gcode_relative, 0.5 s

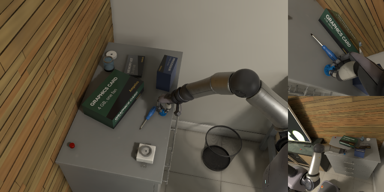R 570 -232 28, 0 0 -100, 98 -17 0, 3, tips 13 31 104, 20 50 105, 5 44 104, -8 34 52. Base. Camera 376 524 1048, 23 -60 -76, -93 -37 1

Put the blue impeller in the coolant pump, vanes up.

G91 G1 X-0.3 Y0.3 Z92.1 A0.0 B0.0 C0.0 S0.0
M100 (thumb) 0.0 1.1 -0.3
M100 (index) 0.3 -1.3 0.1
M100 (ring) 0.0 0.5 -2.5
